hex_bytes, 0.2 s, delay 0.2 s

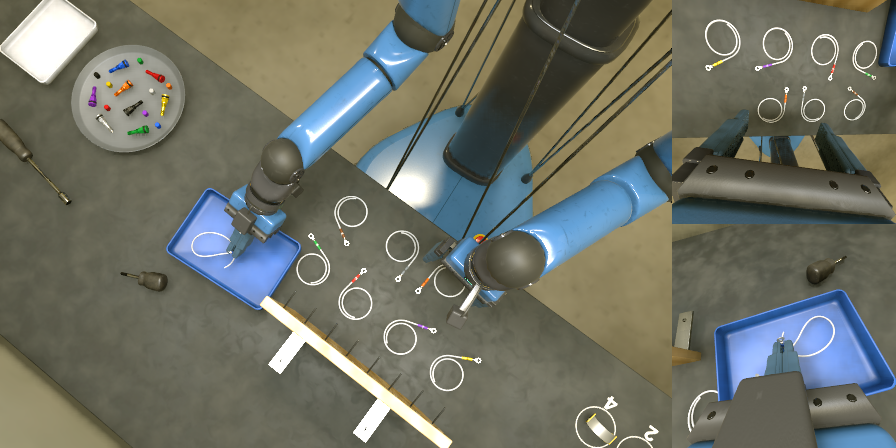R -198 1093 162, -46 70 -55, -77 0 64, 3. L 188 989 97, -18 98 0, -71 -13 70, 94. Camera 1132, -1 98 19, 100 1 0

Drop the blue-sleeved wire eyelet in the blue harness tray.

8397FA7508008008008C7800800800800800800000
